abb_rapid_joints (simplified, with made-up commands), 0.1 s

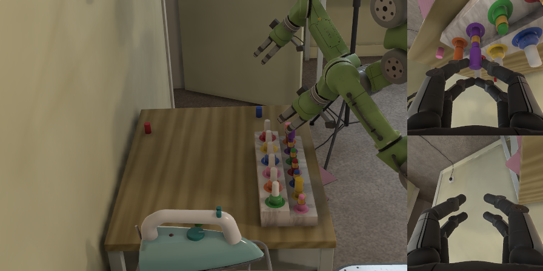R joints 51 -16 56 95 154 121 31, 432 -524 141, 56 -28 -78, 44 90 0, 29, tips 18 -22 147, 18 23 147, -18 22 146, -18 -22 146. L joints -42 -33 54 112 142 115 51, 384 -76 121, 47 -42 -78, 67 74 0, 15, tips 18 16 146, 18 -16 146, -18 -6 143, -18 6 143. Torso joints 653. Base. Camera 530 1343 946, 6 -85 -52, -100 -4 -5
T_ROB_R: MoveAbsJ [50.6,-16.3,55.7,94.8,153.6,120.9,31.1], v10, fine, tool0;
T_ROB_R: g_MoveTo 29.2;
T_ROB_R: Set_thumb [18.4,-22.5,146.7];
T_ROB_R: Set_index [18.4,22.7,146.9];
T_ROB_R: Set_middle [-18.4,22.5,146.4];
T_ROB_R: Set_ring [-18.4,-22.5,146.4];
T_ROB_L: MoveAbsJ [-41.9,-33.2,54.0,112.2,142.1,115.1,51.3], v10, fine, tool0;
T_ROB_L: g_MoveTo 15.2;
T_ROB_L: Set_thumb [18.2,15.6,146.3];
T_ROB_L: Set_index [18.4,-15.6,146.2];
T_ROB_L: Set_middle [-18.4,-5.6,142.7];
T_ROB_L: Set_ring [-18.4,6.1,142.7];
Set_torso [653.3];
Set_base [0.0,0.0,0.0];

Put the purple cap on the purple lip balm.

T_ROB_R: g_MoveTo 29.3;
T_ROB_R: Set_index [18.4,22.6,147.0];
T_ROB_R: Set_middle [-18.4,22.4,146.4];
T_ROB_R: Set_ring [-18.4,-22.4,146.4];
T_ROB_L: MoveAbsJ [-41.8,-33.1,52.8,112.4,142.8,113.8,52.0], v50, fine, tool0;
T_ROB_L: g_MoveTo 0.4;
T_ROB_L: Set_thumb [18.2,2.9,141.3];
T_ROB_L: Set_index [18.4,3.2,138.3];
T_ROB_L: Set_middle [-18.4,2.8,139.0];
T_ROB_L: Set_ring [-18.4,-2.2,138.9];
Set_base [-0.1,0.2,0.0];
